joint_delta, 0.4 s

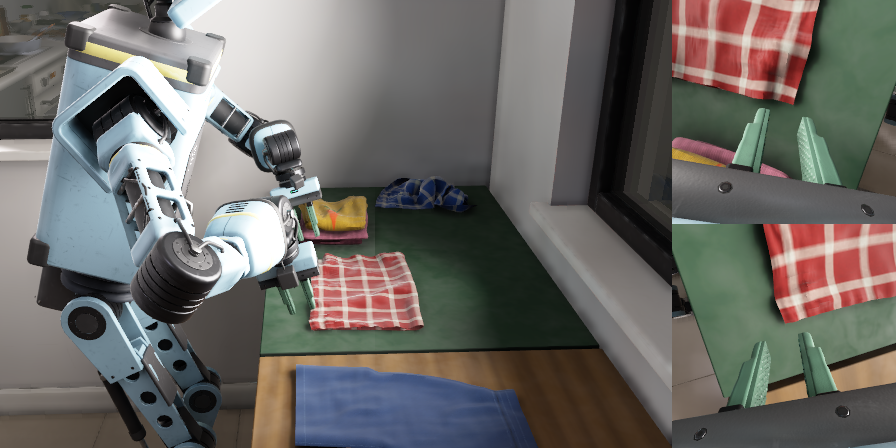R joints 54 66 -69 142 44 -72 -16, 309 -219 869, 26 20 -94, 96 -2 26, 28. L joints 51 44 -64 137 -142 88 164, 331 129 867, 27 -21 -94, -96 2 -28, 28. Torso joints 475. Base. Camera 301 -1441 1533, 6 92 -38, 100 -6 0

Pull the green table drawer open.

R517518515504558502481503 L510512522509548506494503 B500500500
